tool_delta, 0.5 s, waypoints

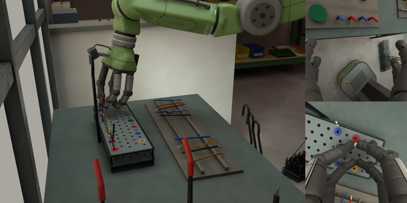R -118 322 812, -25 96 -12, -60 -6 80, 0, tips 18 -9 147, 18 7 147, -18 7 147, -18 -8 146. L 365 254 308, -49 81 33, -7 -41 91, 126, tips 18 74 147, 18 -74 147, -18 -74 147, -18 74 147. Base. Camera 394, -1 37 93, 100 3 0

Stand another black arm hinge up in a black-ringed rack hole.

R444484464480506412508t500497500i500505500m500505500r500496500 L499500500 B500500500
